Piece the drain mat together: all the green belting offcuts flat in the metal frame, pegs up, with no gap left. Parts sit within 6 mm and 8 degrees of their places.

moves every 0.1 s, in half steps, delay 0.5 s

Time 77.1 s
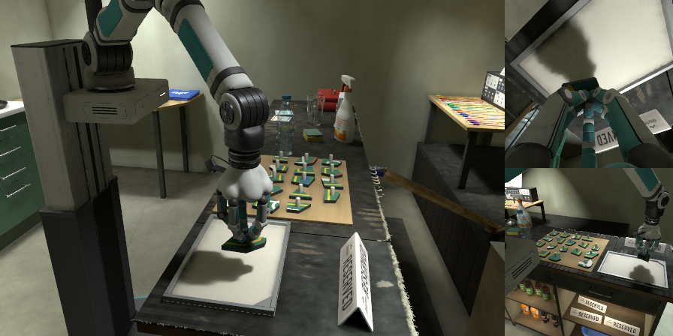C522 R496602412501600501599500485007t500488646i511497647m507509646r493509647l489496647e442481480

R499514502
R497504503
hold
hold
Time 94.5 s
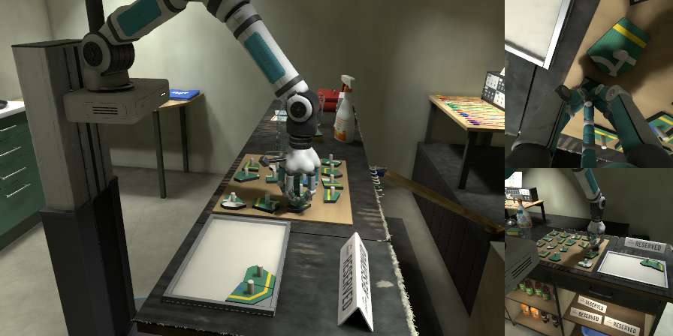C522 R530616480500600500560500580014t500486647i514495647m510513647r492512647l485495647e464481508

R497488500t500509496i490503493m494491493r507490494l510503493
R498472499t500511495i486505491m492488491r509487492l513504491
R497452495500504500500m492489492
R493440486500510500500
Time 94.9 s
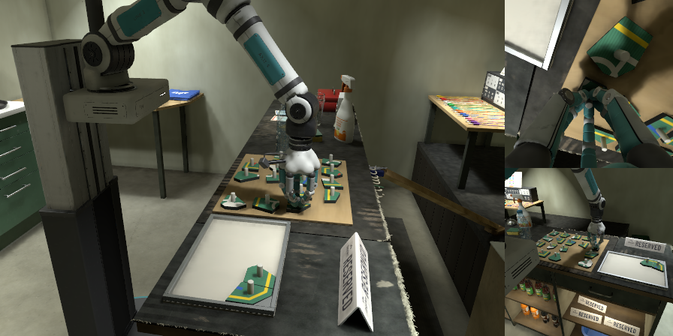C522 R530617480500600500560500580010t500488647i511496648m508511648r492511648l488496648e464481508

R483444461500528500500l512504493
R474456438500546500500
R469474420502562501500
R466488412502572501500
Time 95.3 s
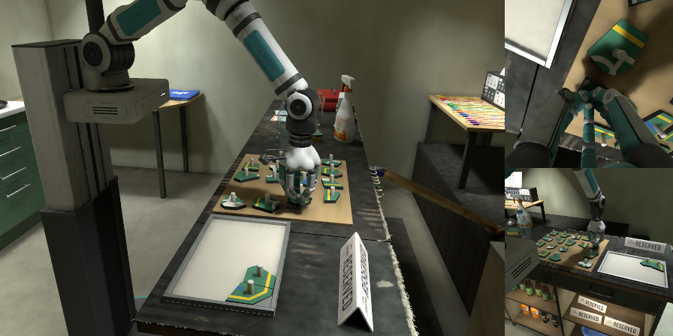C522 R530611479500600500561500580007t500489647i511496647m507510646r493510646l489496647e462478509

R464496408500576500500
R464496408497578500500
R463498409499578502500
R463498409500578500500
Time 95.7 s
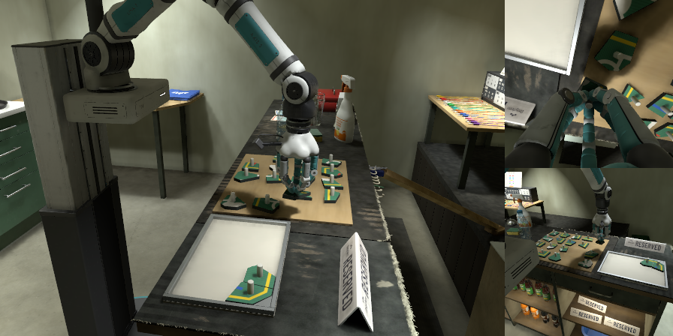C522 R526602467500600500582500557007t500489647i511496647m507510646r493510646l489496647e456474504

R463498409500576500500
R464498410500574500500
R464506413497564500500
R466514417497550500500t500510495i488504493m492490493r509488492l511504494
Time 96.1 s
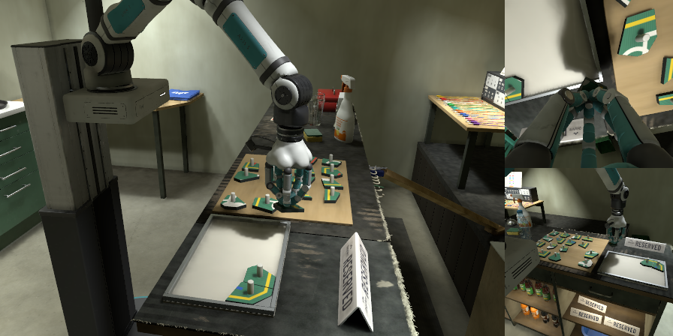C522 R518602447500600500600500502007t500489647i511496647m507510646r493510646l489496647e453477495

R473530434500530500500
R481544455500512500500
R489542480
R495530496
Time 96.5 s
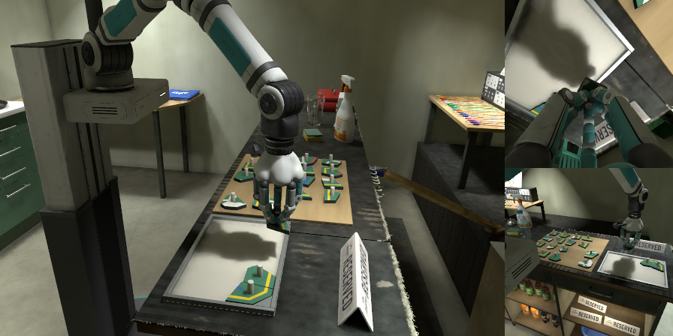C522 R511602427500600501587500450007t500489647i511496647m507510646r493510646l489496647e449483485

R497514503498500499500
hold
hold
R497502503
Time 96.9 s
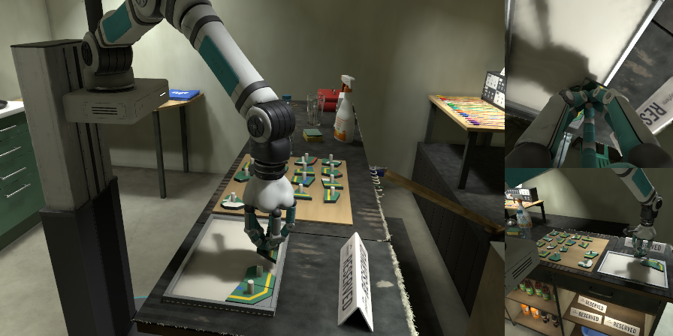C522 R507611416500600501579501439007t500489647i511497647m507510647r493510647l489497647e449492479

R499508504499502502500t500511494r509487491l510503494
R499512504
R499512504
R499510502
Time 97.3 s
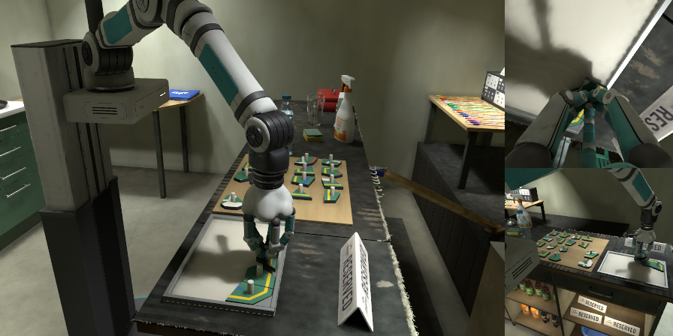C522 R507613416500600500579500439007t500489647i511497647m507510647r493510647l489497647e449493478

R501508498t500508496i491503495m494492495r507490494l508502496
R501504498t500503498i497501498m498497498r502496498l503501498
R500502500t500499500i501500500m500501500r500501500l499500500
hold
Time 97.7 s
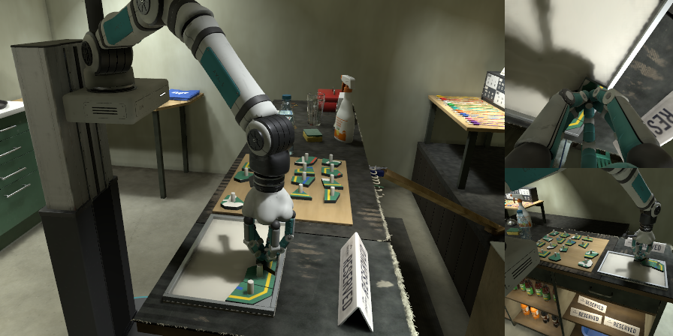C522 R507616417499600500578501438007t500490647i511497647m507510647r493510647l489497647e450494478

Rt500499500m500501500r500501500l499500500
Ri501500500m501501500r499501500
Rt500497499i503499499m502502499r498502499l497499499
Rt500492499i507498499m504505499r496505499l494498499
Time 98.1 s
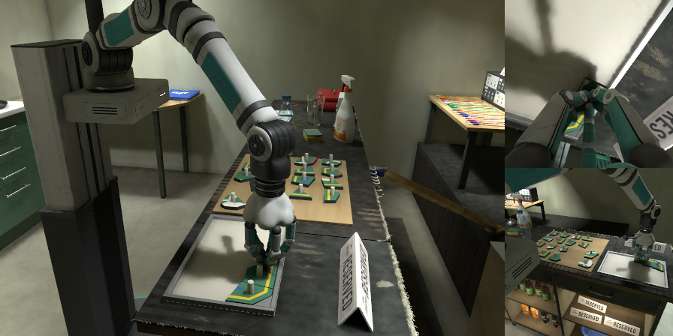C522 R507617416499600500578501438009t500488647i512496647m508511647r493511647l488496647e450496478

hold
Rt500495500m502503500r497503500
R497494503
R497482503i500499500
R497468503
R499448510
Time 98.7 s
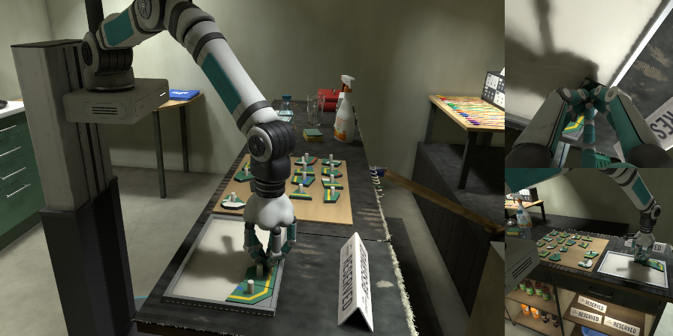C522 R507617416499600500578501438019t500483646i516495646m510514646r490514646l484495646e451496477

R500436527500502500500
R505442558500504500500
R509460584500508500500
R510480601500510500500
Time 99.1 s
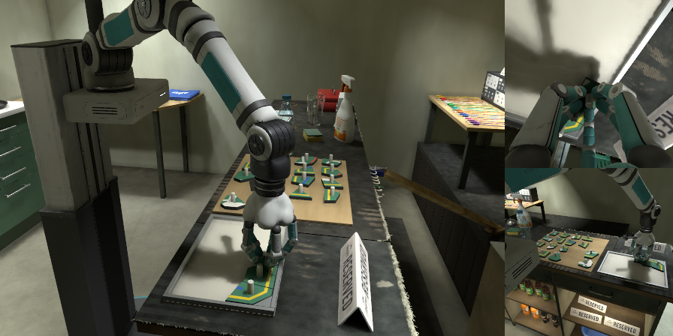C522 R507615416499600500578501438024t500480646i519494646m512516646r488516646l481494646e450494478

R510492610500512500500
R511498613501512498500
R509498611501512498500
R509500611500512500500
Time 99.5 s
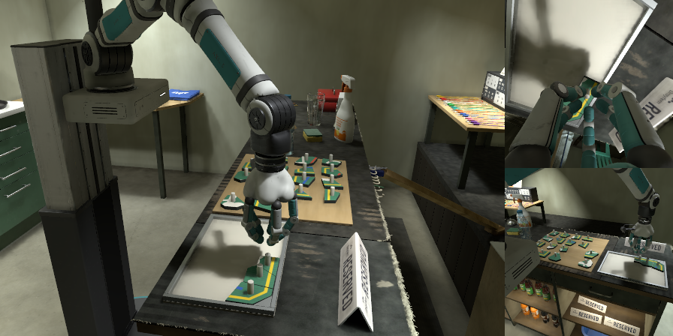C522 R508604424500600500577500436024t500480646i519493646m512516646r488516646l481494646e449482485

R510500610502512501500
R510500610502512501500
R510500610501512498500
R510500610501510498500
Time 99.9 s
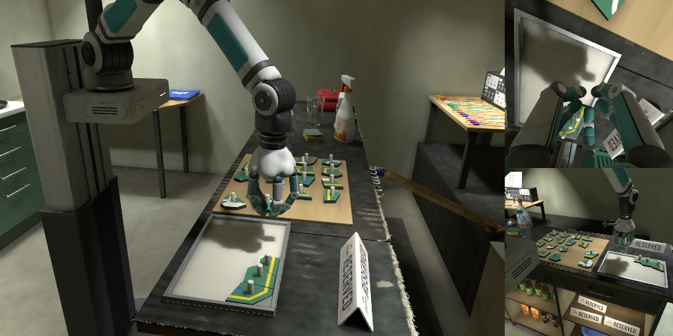C522 R511603448500600500571500430024t500480646i519493646m512516646r488516646l481494646e450472497

R510500610500510500500
R510500610502512501500
R510500610503512500500
R509500609501512498500
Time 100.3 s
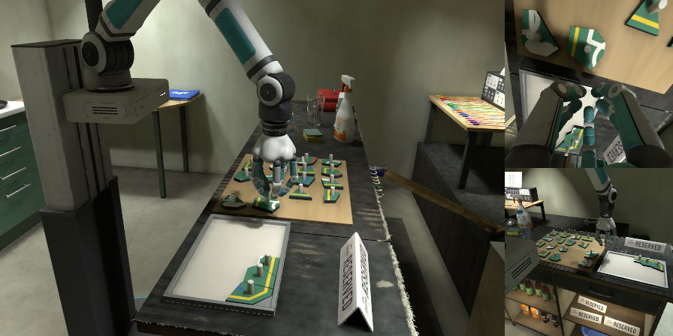C522 R513603472500600499564500424024t500480646i519493646m512516646r488516646l481494646e451466508

R509500609500512500500
R512498608500512500500
R509500609501512498500
R509500609501512498500
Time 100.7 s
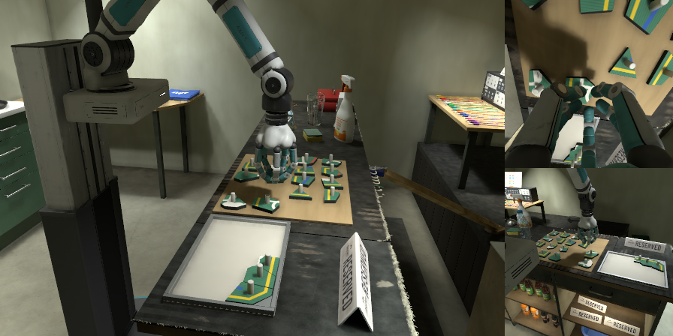C522 R516603496499600500558500418024t500480646i519493646m512516646r488516646l481494646e453463519

R510500607503512500500
R510500601503510500500
R509500590502510501500
R506500566500508500500
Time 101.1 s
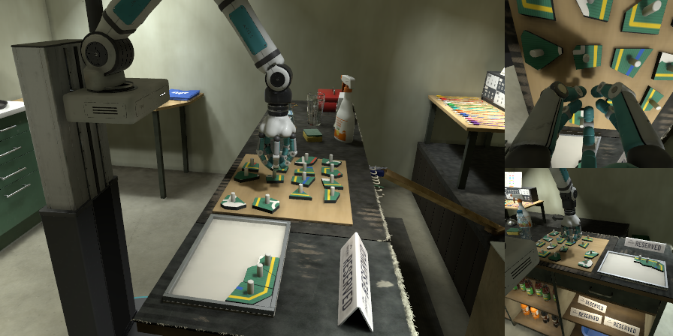C522 R518604520500600499550499413024t500480646i519493646m512516646r488516646l481494646e454462531

R503498540501506498500
R500498516
R497498503
hold
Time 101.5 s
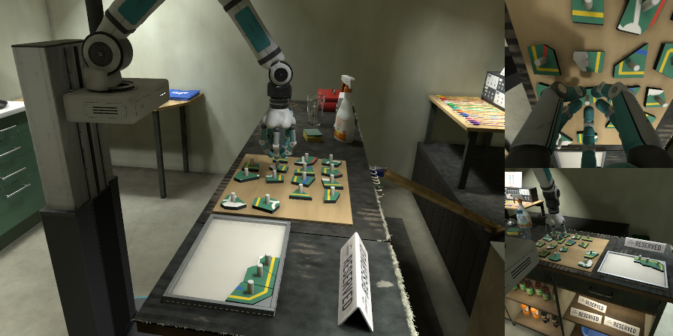C522 R520604540500600500543500410024t500480646i519493646m512516646r488516646l481494646e455463539

hold
hold
hold
R498498496
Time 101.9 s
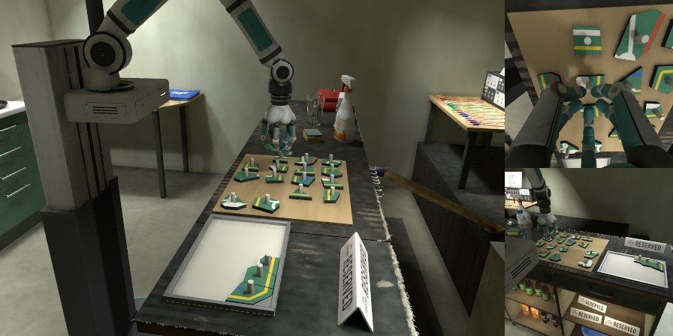C522 R521604551500600500539500408024t500480646i519493646m512516646r488516646l481494646e456463544

R497498495
R497498495
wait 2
R498520499
R497540500t500502500i499501500m499499500r501499500l501500500
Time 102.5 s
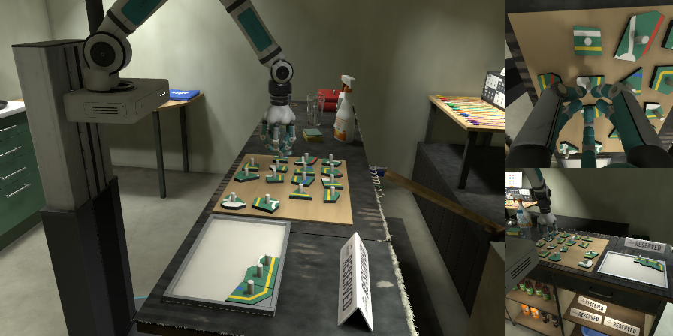C522 R521604550500600500539500408024t500480646i519493646m512516646r488516646l481494646e456463544

R496550499t500505500i496502500m498497500r503497500l504501500
R498544499m498496500
R497532497t500505500i496501500m497496500r503496500l505501500
R497520497t500505500i496501500m497496500r503496500l505501500
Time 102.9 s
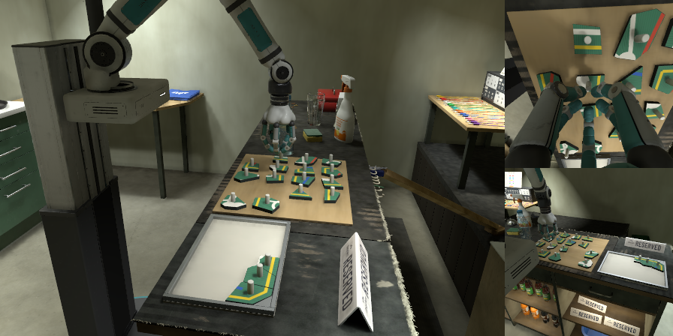C522 R521604550500600500539500408024t500480646i519493646m512516646r488516646l481494646e456463544

Rt500505500i496501500m497496500r503496500l505501500
Rt500505500i496502500m497496500r503496500l505502500
Rt500500499i495502500m499500500r500499500l505502500
Rt500500499i495502500m500500499l501500499
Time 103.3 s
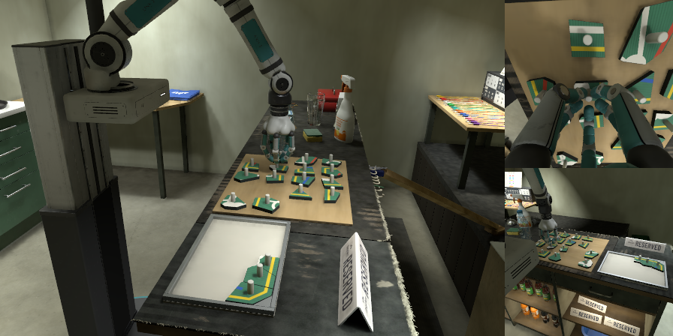C522 R521615550500600500539500408017t500484647i516495646m510513646r490514647l484495647e462470545

Rt500504498i497501498m497496497r503496497l504501497
R498486499t500508497i493502495m494492495r506492495l509503494
R497470497t500511495i489504492m491488493r509488492l514504492
R497450492i488504492m491488492r509488492l514505492
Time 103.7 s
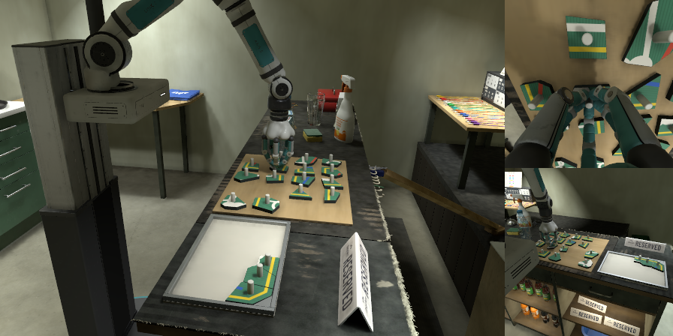C522 R521617550500600500539500408010t500488648i513496647m508511648r492511648l488496648e462471545

R494438479
R491444452500498500500
R488458423
R486476403
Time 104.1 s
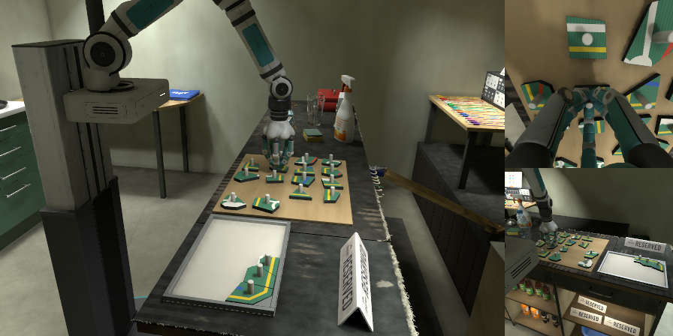C522 R521615550500600500539500408008t500489647i511496647m507510647r493511647l488496647e461469545

R486490395500498500500
R483498392
R483498392500498500500
R483498392499498502500
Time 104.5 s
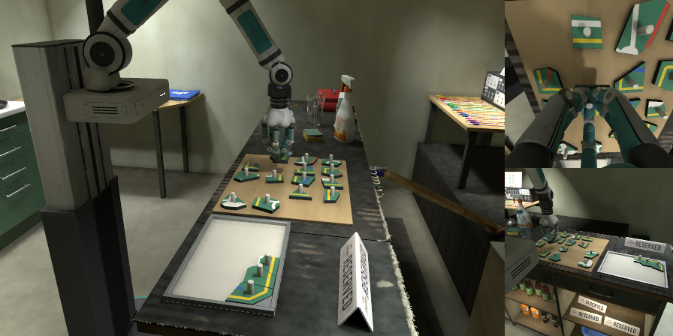C522 R520604543500600500540500408007t500489647i511497646m507510647r493510647l489496647e454462539

R484498393499496502500i489503494l513504493
R484498393
R484498393498498499500
R483498392
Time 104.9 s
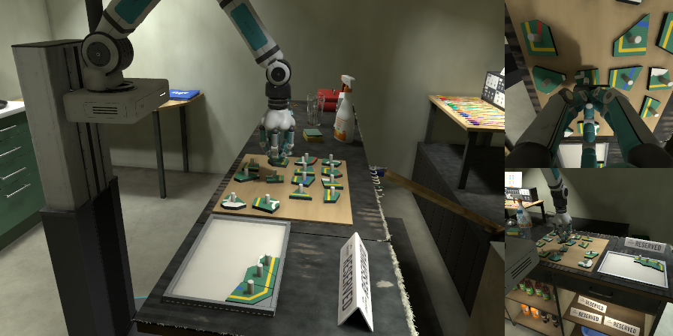C522 R518602524500600500541500409007t500489647i511497646m507510647r493510647l489497647e453461531

R484498393498498499500
R484498393
R484498393499498502500
R484498393499496502500t500510494i490503494m492488492l513504492
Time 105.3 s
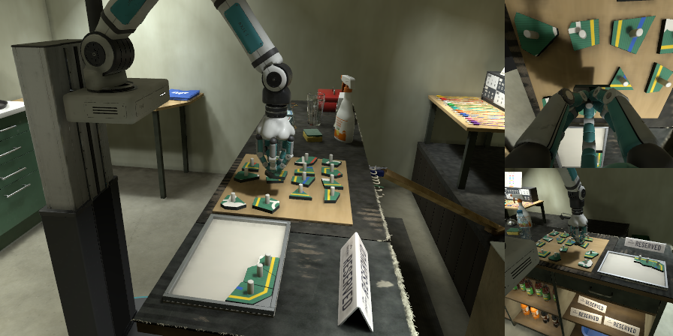C522 R515602498500600501543501410007t500489647i511496647m507510647r493510647l489496647e451462517

R486498395
R483498395
R483500395498498499500
R486504395
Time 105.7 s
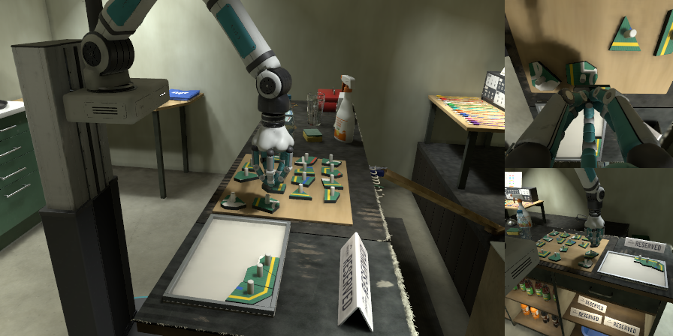C522 R512602474500600500544500410008t500489647i511496647m507510647r493510647l489496647e450466506

R486512400500498500500
R489528421
R491544447
R494542473
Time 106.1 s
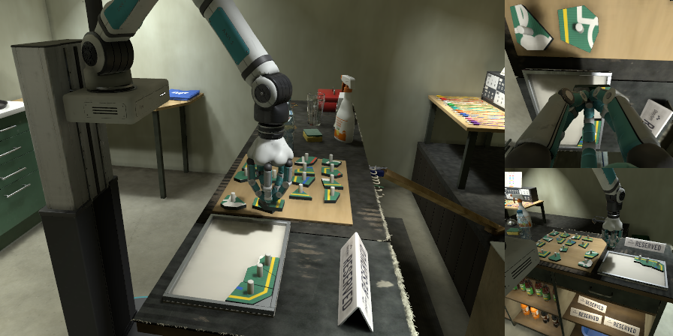C522 R509602454500600500546501411007t500489647i511496647m507510647r493510647l489497647e449470498

R497530492
R499514502
hold
Rt500511494i491503495m491488491l513503492
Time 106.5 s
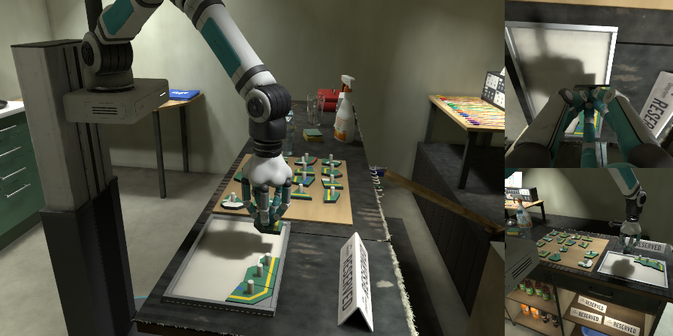C522 R506607432500600501547501412007t500489647i511496647m507510647r493510647l489497647e449482485

hold
hold
hold
R499498504
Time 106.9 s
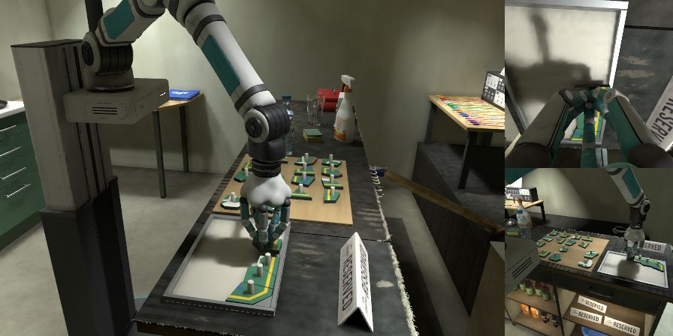C522 R506613429500600501547501412007t500489647i511496647m507510647r493510647l489497647e450485484

R498498506
hold
hold
hold
R499504502
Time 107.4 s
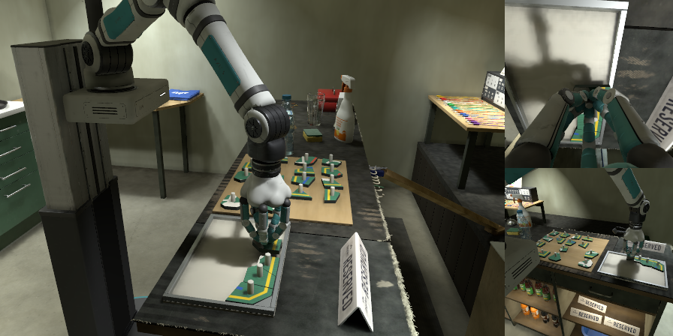C522 R506613429500600500547500412007t500489647i511496647m507510647r493510647l489496647e450485484

R497510503498498499500
R497512503
R499510502
R500510500
R503508500t500509495i494502496m493491493r506491494l510502494
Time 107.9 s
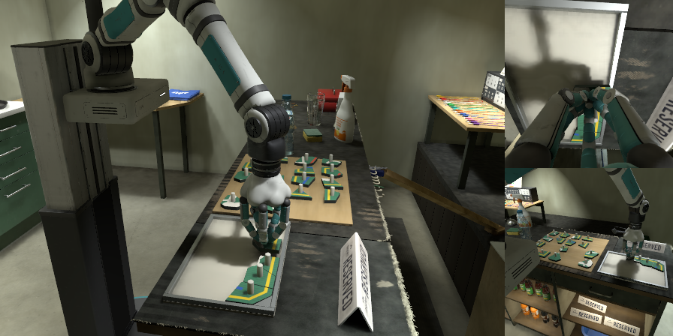C522 R506613430500600500547500412007t500489647i511496647m507510647r493510647l489496647e450485484

R502506501t500503498i498501499m497497498r502497498l503501498
Rt500499500i501500500m500501500r500501500l499500500
R499500502500500500500r500501500
Rt500499500i501500500m501501500r500501500
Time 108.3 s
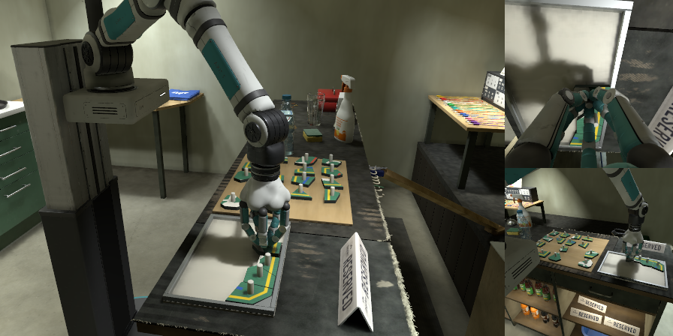C522 R506616430500600500548500412007t500489647i511496647m507510647r493510647l489496647e451486484

Rr500501500l500500499
Rt500497500i503499500m502502500r498502500l497499500
Rt500493499i506498499m504505499r496505499l493498499
Rt500492499l493498499
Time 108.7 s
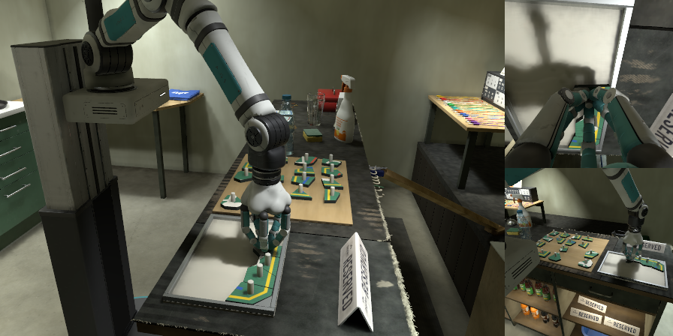C522 R507617430500600500548500412011t500487647i512496647m508511647r492511647l487496647e451487483

Rt500495500m502504500l495499500
R499496502t500499500r499501500l498499500
R499484502
R499470504
R502450510500498500500
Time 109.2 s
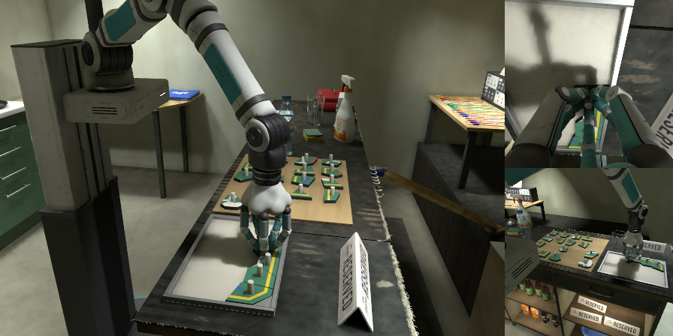C522 R507617430500600500548500412021t500481646i517495646m511514646r490515646l483494646e451488483

R507440519500496500500
R524444542500488500500
R537458567500478500500
R550476583500470500500
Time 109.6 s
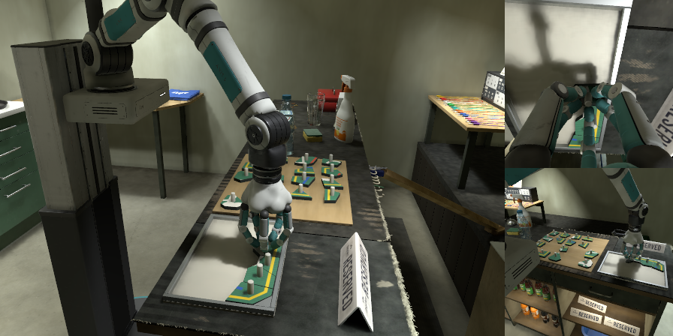C522 R507614430500600500548500412024t500480646i519494646m511516647r489516646l481494646e450486484

R552492590500464500500
R553500591500462500500
R553500591500462500500
R553500591500462500500
